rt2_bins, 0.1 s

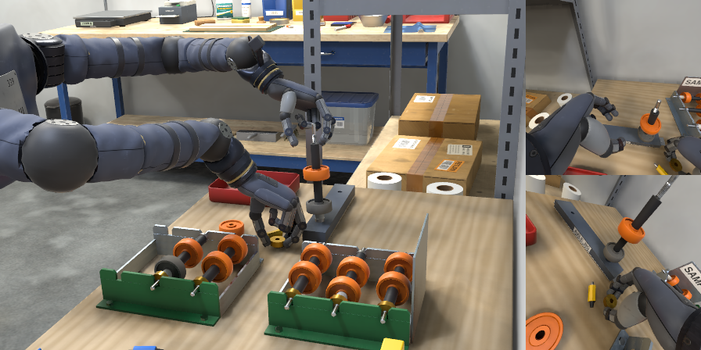R 608 1 18, -1 0 -100, 97 22 -1, 21, tips 15 29 124, 24 65 126, 7 64 125, -10 43 56, -21 42 51. L 648 165 158, 18 -54 -82, -96 -28 -2, 41, tips 15 -19 125, 24 -75 125, 6 -74 126, -10 -40 66, -22 -39 59. Base. Camera 805 -1070 523, -19 92 -33, 98 18 -4

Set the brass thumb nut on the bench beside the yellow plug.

0 128 128 128 128 128 128 241 128 128 128 128 128 128 128 128 128 128 128 128 128 128 128 127 130 129 136 132 125 147 128 128 128 128 128 128 128 128 128 128 128 128 128 128 128 128 128 128
